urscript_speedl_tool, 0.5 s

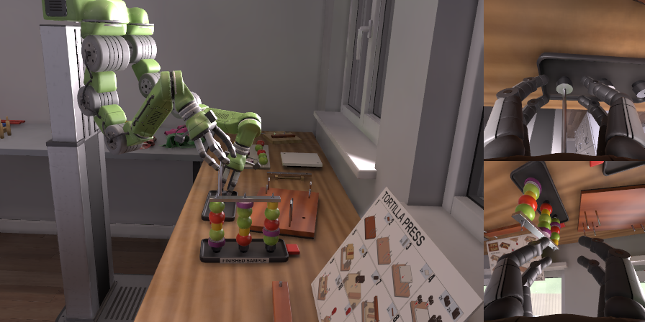R -42 339 1120, 59 79 -17, 28 0 96, 44, tips 18 -30 147, 18 30 147, -18 30 146, -18 -30 147. L -50 543 1427, -34 94 0, 0 0 -100, 49, tips 19 32 147, 18 -33 147, -18 -33 147, -18 31 147. Base. Camera 585, 1 29 96, 100 -2 0

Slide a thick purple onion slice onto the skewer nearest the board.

speedl(in_tool([0.000, 0.001, 0.000, 0.00, 0.00, 0.00]), a=5) # right
rq_move(165) # right
set_thumb([0.000, 0.000, 0.000]) # right
set_index([0.000, 0.000, 0.000]) # right
set_middle([0.000, 0.000, 0.000]) # right
set_ring([0.000, 0.000, 0.000]) # right
speedl(in_tool([0.025, -0.106, -0.138, -0.32, -0.05, -0.83]), a=5) # left
rq_move(158) # left
set_thumb([0.000, 0.000, 0.000]) # left
set_index([0.000, 0.002, 0.000]) # left
set_middle([0.000, 0.000, 0.000]) # left
set_ring([0.000, 0.000, 0.000]) # left
set_base([0.000, 0.000, 0.000])
